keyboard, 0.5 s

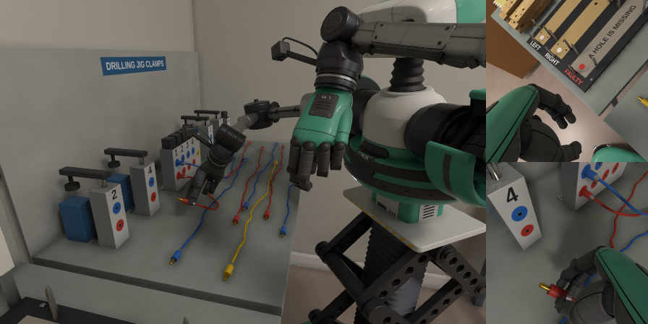R -147 381 711, -41 83 -37, -21 31 93, 9, tips 15 36 124, 24 60 126, 6 59 125, -10 43 56, -22 42 51. L 106 184 432, 8 96 26, 50 -27 82, 24, tips 15 -27 124, 24 -67 125, 7 -67 125, -10 -41 66, -21 -39 60. Base. Camera 1310, 0 35 94, 100 0 0

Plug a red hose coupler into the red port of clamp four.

R> a14 f9 w31 k4 e19 l5 x9
